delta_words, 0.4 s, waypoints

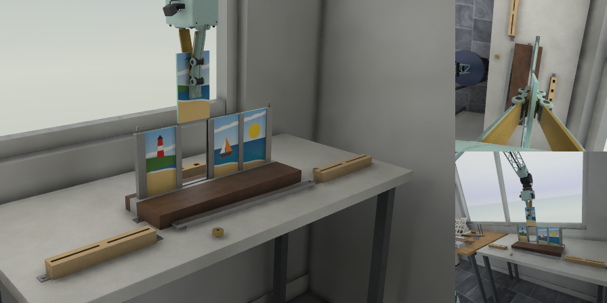R -88 268 1358, 0 100 0, -65 0 76, 5. Base. Camera 567, 0 31 95, 100 -1 0

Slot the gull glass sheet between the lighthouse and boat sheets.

R down 9 tipaway 0 close 5 B500500500
